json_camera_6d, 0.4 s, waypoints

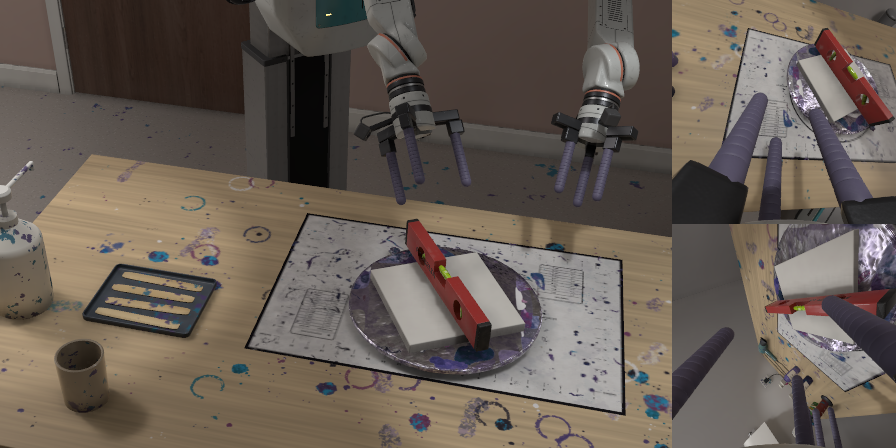R 154 -64 1587, 20 95 -23, -65 30 70, 116. L 418 -51 1652, -29 93 -22, -92 -34 -21, 58. Camera 1063, 2 -82 -58
{"right": {"position": [0.154, -0.064, 1.587], "rotation": [-0.735, -0.007, -0.678, -0.648, 0.303, 0.699], "gripper": 0.116}, "left": {"position": [0.418, -0.051, 1.652], "rotation": [0.273, -0.136, -0.952, -0.917, -0.337, -0.214], "gripper": 0.058}}

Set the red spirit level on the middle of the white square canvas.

{"right": {"position": [0.153, -0.064, 1.588], "rotation": [-0.735, -0.005, -0.678, -0.648, 0.299, 0.700], "gripper": 0.116}, "left": {"position": [0.418, -0.050, 1.652], "rotation": [0.272, -0.134, -0.953, -0.917, -0.335, -0.215], "gripper": 0.058}}
